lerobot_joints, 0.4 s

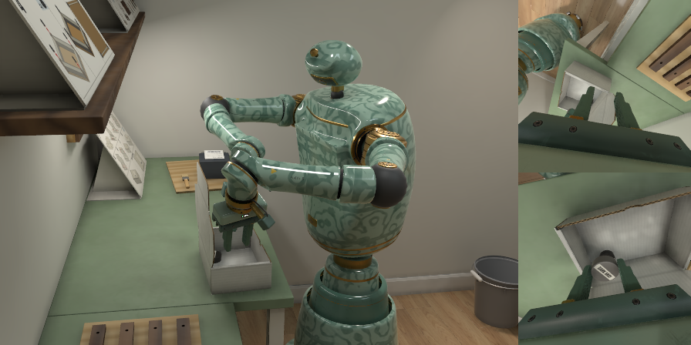R joints 107 2 -100 100 112 -99 137, 441 56 113, 22 -2 -97, 14 99 1, 44. L joints 109 61 -93 89 147 -106 -22, 518 323 192, -5 -34 -94, 99 10 -9, 36. Torso joints 262. Base. Camera 900 1402 766, -35 -88 -33, -93 37 2
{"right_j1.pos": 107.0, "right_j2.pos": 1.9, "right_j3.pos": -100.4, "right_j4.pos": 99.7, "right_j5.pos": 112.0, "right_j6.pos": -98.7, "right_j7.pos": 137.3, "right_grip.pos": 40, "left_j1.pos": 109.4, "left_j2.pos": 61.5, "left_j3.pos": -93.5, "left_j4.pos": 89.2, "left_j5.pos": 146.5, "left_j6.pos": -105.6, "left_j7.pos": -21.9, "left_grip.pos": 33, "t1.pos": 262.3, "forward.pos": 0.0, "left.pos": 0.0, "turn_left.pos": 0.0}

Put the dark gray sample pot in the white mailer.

{"right_j1.pos": 102.4, "right_j2.pos": 1.2, "right_j3.pos": -102.9, "right_j4.pos": 98.2, "right_j5.pos": 106.5, "right_j6.pos": -96.0, "right_j7.pos": 136.5, "right_grip.pos": 31, "left_j1.pos": 109.4, "left_j2.pos": 61.5, "left_j3.pos": -93.5, "left_j4.pos": 89.2, "left_j5.pos": 146.5, "left_j6.pos": -105.6, "left_j7.pos": -21.9, "left_grip.pos": 33, "t1.pos": 262.2, "forward.pos": 0.2, "left.pos": -0.2, "turn_left.pos": 0.0}
